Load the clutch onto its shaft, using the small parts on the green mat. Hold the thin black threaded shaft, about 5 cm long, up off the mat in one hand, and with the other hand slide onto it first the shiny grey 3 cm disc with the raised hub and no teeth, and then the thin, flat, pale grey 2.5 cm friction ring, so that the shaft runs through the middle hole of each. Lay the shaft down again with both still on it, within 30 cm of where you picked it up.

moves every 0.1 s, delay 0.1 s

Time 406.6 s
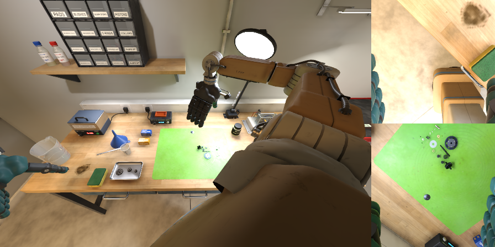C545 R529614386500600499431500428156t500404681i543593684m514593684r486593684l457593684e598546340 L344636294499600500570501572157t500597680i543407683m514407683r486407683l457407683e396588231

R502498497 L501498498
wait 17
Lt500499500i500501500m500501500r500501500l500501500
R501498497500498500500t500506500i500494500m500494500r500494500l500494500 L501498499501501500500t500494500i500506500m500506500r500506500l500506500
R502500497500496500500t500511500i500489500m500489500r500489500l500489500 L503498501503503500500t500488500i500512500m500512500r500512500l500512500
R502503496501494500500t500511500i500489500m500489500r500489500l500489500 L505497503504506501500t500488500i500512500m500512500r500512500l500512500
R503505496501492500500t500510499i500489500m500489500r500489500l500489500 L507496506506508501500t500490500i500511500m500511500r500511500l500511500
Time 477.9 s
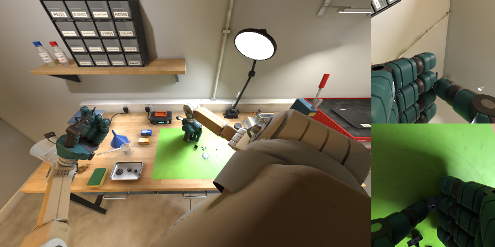C545 R510677388501600497556502583013t500479680i543518683m514518683r486518683l457518683e563607327 L411581336555434550504442419000t500515679i543494683m514494683r486494683l457494683e421604236

hold
Ri500503500
hold
hold
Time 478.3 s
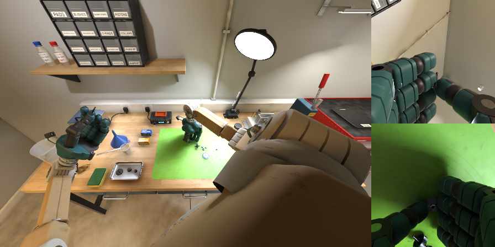C545 R510677388501600497556502583013t500479680i543518683m514518683r486518683l457518683e563607327 L411581336555434550504442419000t500515679i543494683m514494683r486494683l457494683e421604236

hold
hold
hold
hold
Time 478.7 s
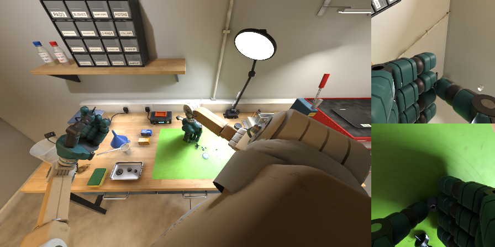C545 R510677388501600497555502583013t500479680i543518683m514518683r486518683l457518683e563607327 L411581336555434550504442419000t500515679i543494683m514494683r486494683l457494683e421604236

hold
hold
hold
hold
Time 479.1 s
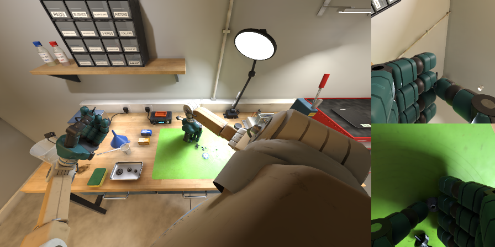C545 R510677388501600497555502583013t500479680i543518683m514518683r486518683l457518683e563607327 L411581336555434550504442419000t500515679i543494683m514494683r486494683l457494683e421604236

hold
hold
R500499498504501499500
R500499497507501498500
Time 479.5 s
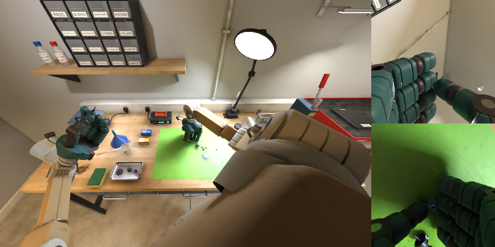C545 R510677388501600498556501583013t500479680i543518683m514518683r486518683l457518683e563607327 L411581336555434550504442419000t500515679i543494683m514494683r486494683l457494683e421604236

R500498496505500498500i500501500
hold
Rt500499500i500500501
Ri500499500
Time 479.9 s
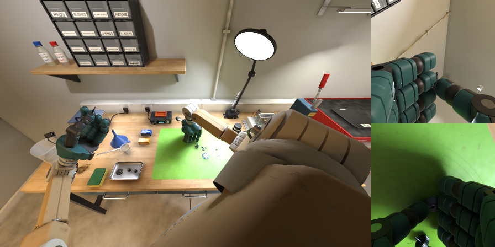C545 R510676388503600504556495583013t500480680i543518684m514518684r486518684l457518684e564609324 L411581336555434550504442419000t500515679i543494683m514494683r486494683l457494683e421604236

Rt500498500i500499500
Ri500500499
Rt500498501i500500499
Ri500500499
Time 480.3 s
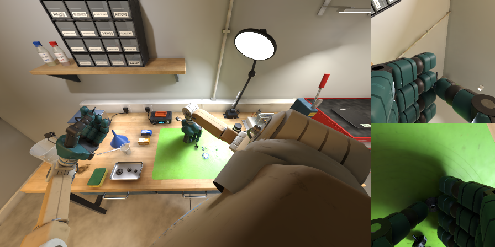C545 R510677388503600504556495583013t500479680i543518684m514518684r486518684l457518684e564609324 L411581336555434550504442419000t500515679i543494683m514494683r486494683l457494683e421604236

Ri500501500
Ri500501500
Rt500498501i500501500
Ri500501500
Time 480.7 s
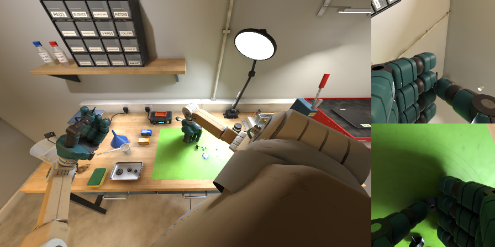C545 R510676388503600504556495583013t500479680i543518683m514518683r486518683l457518683e564609324 L411581336555434550504442419000t500515679i543494683m514494683r486494683l457494683e421604236

R500500498i500501500
Ri500501500
Ri500501500
Ri500501500
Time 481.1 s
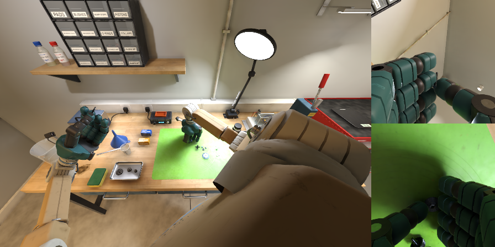C545 R510676388503600504556495583013t500479680i543518683m514518683r486518683l457518683e564609324 L411581336555434550504442419000t500515679i543494683m514494683r486494683l457494683e421604236

Ri500501500
R501498499498500502500i500501500
R501497500495500504500t500501501i500498500m500498500r500498500l500498500
Rt500502500i500499500m500499500r500499500l500499500
R500497499499500501500t500504499i500499500m500499500r500499500l500499500
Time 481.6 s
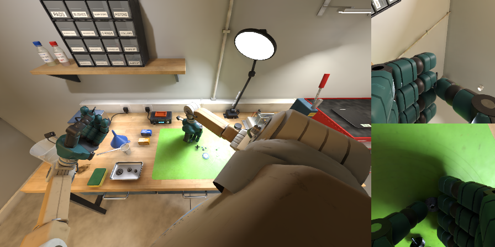C545 R510676388500600499556501583013t500479681i543517684m514517684r486517684l457517684e565607325 L411581336555434550504442419000t500515679i543494683m514494683r486494683l457494683e421604236

Rt500502499i500499500m500499500r500499500l500499500
Rt500501500
R501498498
hold
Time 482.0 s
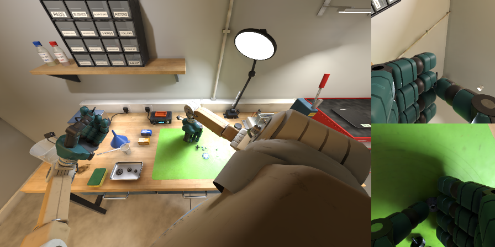C545 R510676388499600499556501583010t500481680i543516683m514516683r486516683l457516683e565607326 L411581336555434550504442419000t500515679i543494683m514494683r486494683l457494683e421604236

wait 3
R500499498
R500500498
hold
hold
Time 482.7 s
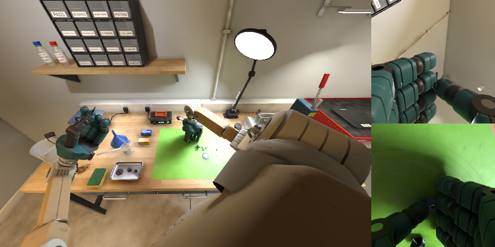C545 R510677388499600499556501583010t500481681i543516683m514516683r486516683l457516683e565607325 L411581336555434550504442419000t500515679i543494683m514494683r486494683l457494683e421604236

R500499499
R500499499500500501500
hold
R500499499500500500500
hold
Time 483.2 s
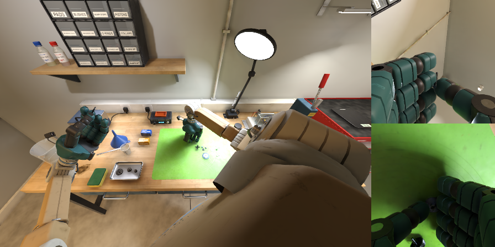C545 R510677388498600499556502583009t500481681i543516683m514516683r486516683l457516683e565607326 L411581336555434550504442419000t500515679i543494683m514494683r486494683l457494683e421604236

Rt500505500i500495500m500495500r500495500l500495500
hold
Rt500506500i500495500m500495500r500495500l500495500
R501499499t500506500i500495500m500495500r500495500l500495500
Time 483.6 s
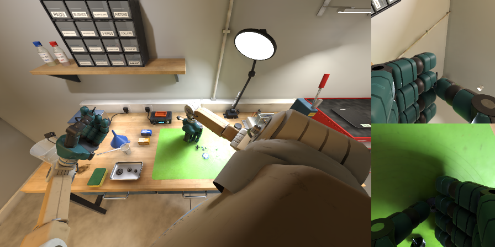C545 R510677388499600498556502583005t500482681i543513683m514513683r486513683l457513683e565607326 L411581336555434550504442419000t500515679i543494683m514494683r486494683l457494683e421604236

Rt500504499i500499500m500499500r500499500l500499500
Rt500504498i500499499m500499499r500499499l500499499
hold
Rt500504499i500498500m500498500r500498500l500498500
hold
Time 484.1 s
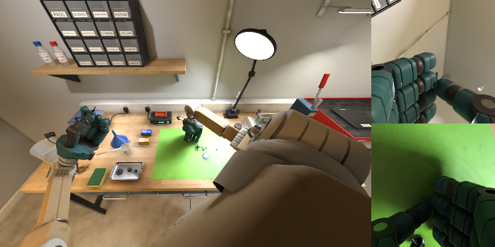C545 R510677388499600498556502583000t500486680i543510683m514510683r486510683l457510683e565607326 L411581336555434550504442419000t500515679i543494683m514494683r486494683l457494683e421604236

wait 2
R500498498
R500497498
hold
R500496498
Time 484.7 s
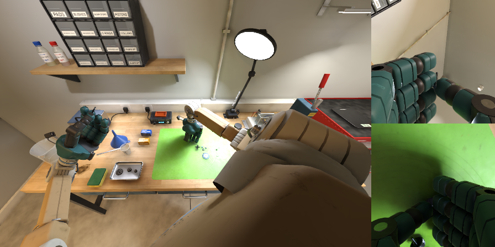C545 R510676388499600499556502583000t500486681i543510684m514510684r486510684l457510684e565607326 L411581336555434550504442419000t500515679i543494683m514494683r486494683l457494683e421604236

R500495498
R501495499
hold
hold
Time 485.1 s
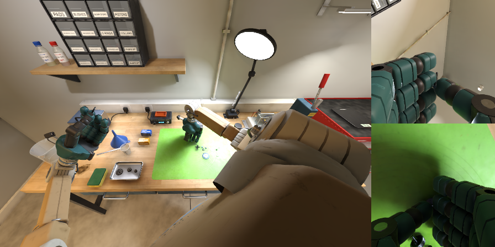C545 R510675388499600499556502583000t500486681i543510684m514510684r486510684l457510684e565607326 L411581336555434550504442419000t500515679i543494683m514494683r486494683l457494683e421604236

hold
Rt500506498i500498499m500498499r500498499l500498499
Rt500507497i500497498m500497498r500497498l500497498
R500497498
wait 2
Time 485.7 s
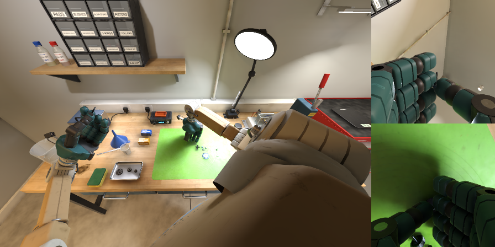C546 R510675388499600499556502583000t500486681i543510684m514510684r486510684l457510684e566607326 L411581336555434550504442419000t500515679i543494683m514494683r486494683l457494683e421604236

hold
R499493499
R498487499500499500500
R494481498501497501500
R490477498501496503500
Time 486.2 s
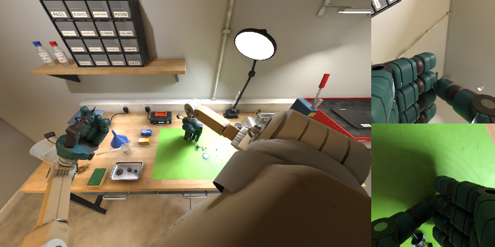C546 R510673388499600498555502583000t500486681i543510684m514510684r486510684l457510684e566606327 L411581336555434550504442419000t500515679i543494683m514494683r486494683l457494683e421604236

R485471498501494504500
R479466499502491505500
R473464498503489506500
R470464498503487507500
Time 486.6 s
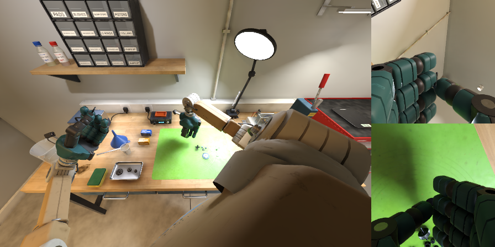C546 R503661388493600501547503588000t500486681i543510684m514510684r486510684l457510684e567603330 L411581336555434550504442419000t500515679i543494683m514494683r486494683l457494683e420604236

R468464498502486508500
R468464497502486508500
R468464496503486508500
R468464495503486508500
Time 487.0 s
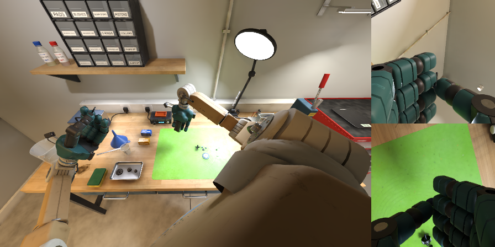C546 R489646387482598502527503596000t500486681i543510684m514510684r486510684l457510684e563600335 L411581336555434550504442419000t500515679i543494683m514494683r486494683l457494683e421604236

R469464494503486508500
R469463494503486508500
R470463493502486508500
R470462492502485509500
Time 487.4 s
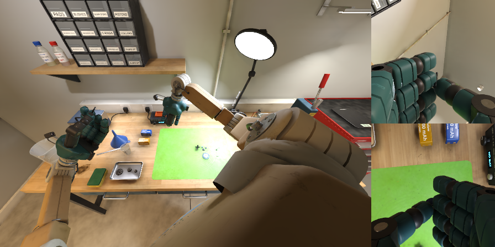C546 R475631385470595501506500600000t500486681i543510684m514510684r486510684l457510684e558596339 L411581336555434550504442419000t500515679i543494683m514494683r486494683l457494683e421605235

R470462491502485509500
R471462489503486508500
R472462488503486508500
R473461487502485508500
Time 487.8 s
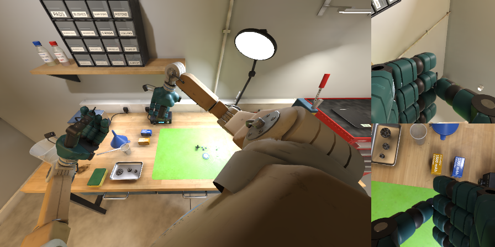C546 R461615382458591497483496599000t500486681i543510684m514510684r486510684l457510684e551592344 L411581336555434550504442419000t500515679i543494683m514494683r486494683l457494683e421605235

R474461486502484508500
R475462485503484508500
R477462484503485509500
R479462482503485509500
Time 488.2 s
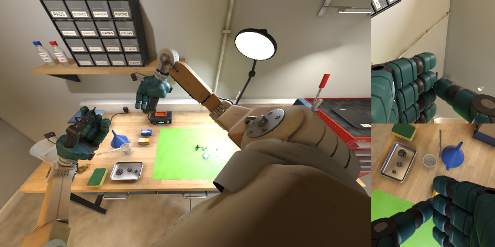C546 R449599376450586489461489591000t500486681i543510684m514510684r486510684l457510684e542586349 L412581336555434550504442419000t500515679i543494683m514494683r486494683l457494683e421605235

R481462481503484508500
R482463481503484508500
R483464480503485508500
R485465479503485508500
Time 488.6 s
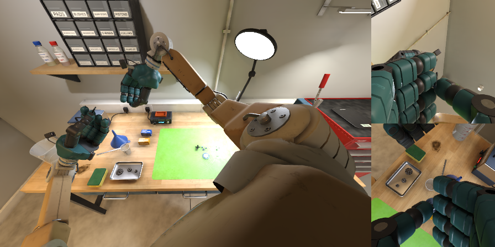C546 R440582369443580480442479579000t500486681i543510684m514510684r486510684l457510684e535581352 L412581336555434550504442419000t500515679i543494683m514494683r486494683l457494683e421605235

R488465478504484508500
R490466477504484509500
R491469477504485508500
R491473478504487507500
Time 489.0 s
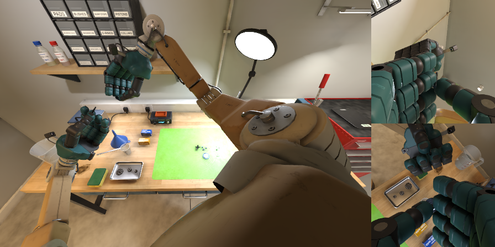C546 R435568360440574470429467562000t500486681i543510684m514510684r486510684l457510684e528575354 L412581336555434550504442419000t500515679i543494683m514494683r486494683l457494683e422605235

R490479479503489506500
R490486481503491505500
R490494485502493504500
R490500487501496502500
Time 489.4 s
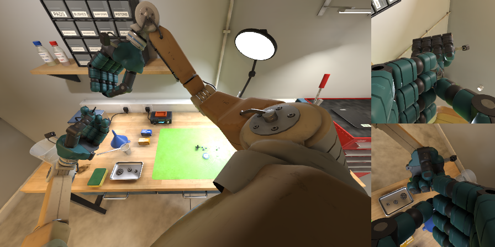C546 R430559351439570464423457546000t500486681i543510684m514510684r486510684l457510684e522572354 L412581336555434550504442419000t500515679i543494683m514494683r486494683l457494683e422605235

R491504490500498501500
R493505492
R495505495
R497503496
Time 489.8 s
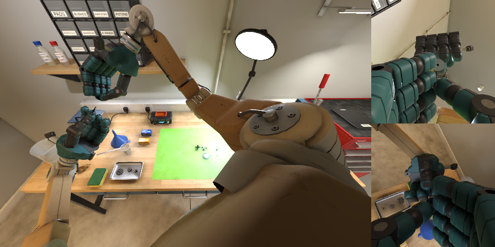C545 R426561348439569461422455543000t500486681i543510684m514510684r486510684l457510684e518575352 L412581336555434550504442419000t500515679i543494683m514494683r486494683l457494683e422605235

R499501497
hold
R500498498
hold
hold
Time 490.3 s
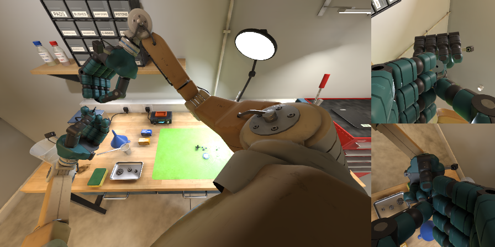C546 R425562347439569461422455543000t500486681i543510684m514510684r486510684l457510684e517576351 L412581336555434550504442419000t500515679i543494683m514494683r486494683l457494683e422605235

R499500497
R498502496499499500500
R498504494498498500500
R497505494498498501500
R496504494
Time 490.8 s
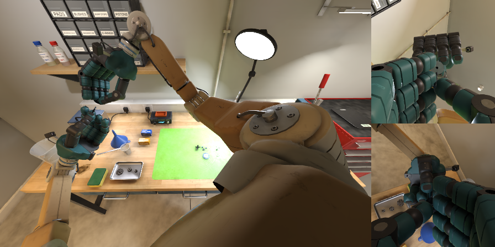C545 R424564346439568459421455542000t500486681i543510684m514510684r486510684l457510684e516578350 L412581336555434550504442419000t500515679i543494683m514494683r486494683l457494683e422605235

R497503495
R498501496
R499500497
hold
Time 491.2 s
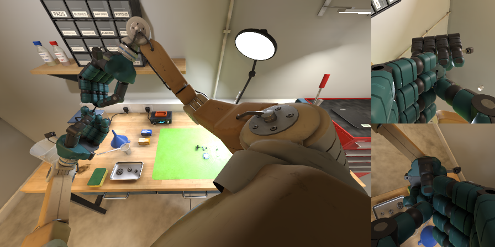C546 R423566345439567458421455542000t500486681i543510684m514510684r486510684l457510684e515580349 L412581336555434550504442419000t500515679i543494683m514494683r486494683l457494683e422605235

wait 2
R500499497
R499500497
R499500497
R500499497
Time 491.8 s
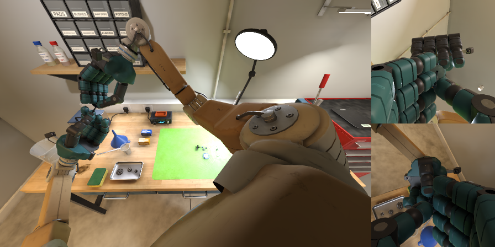C546 R422566344439567458421455542000t500486681i543510684m514510684r486510684l457510684e515580348 L412581336555434550504442419000t500515679i543494683m514494683r486494683l457494683e422605235

R500499497
hold
hold
hold
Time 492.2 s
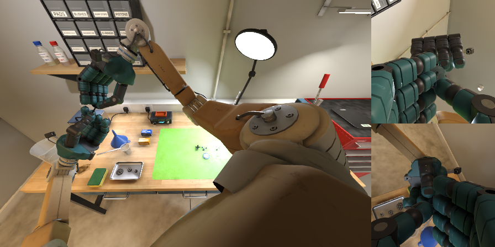C545 R422567344439567458421455542000t500486681i543510684m514510684r486510684l457510684e515580348 L412581336555434550504442419000t500515679i543494683m514494683r486494683l457494683e422605235

hold
R500499498
hold
R499499498
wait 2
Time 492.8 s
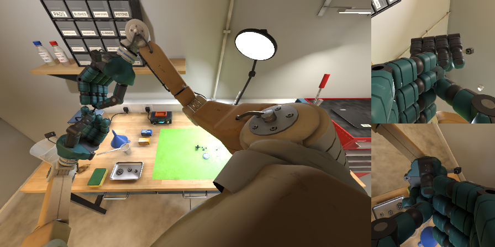C545 R422567344439567458421455542000t500486681i543510684m514510684r486510684l457510684e514581348 L412581336555434550504442419000t500515679i543494683m514494683r486494683l457494683e422605235

hold
R501498497
hold
R500499497
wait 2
